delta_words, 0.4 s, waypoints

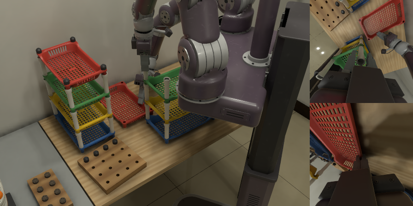R -80 1013 1223, -20 80 -56, 69 52 50, 5. L -50 724 1093, 0 100 0, 5 0 100, 34. Base. Camera 1037, -1 64 77, 100 2 0

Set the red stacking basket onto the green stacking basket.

R away 1 tipaway 0 close 5 L up 9 near 1 tipaway 0 B500500500
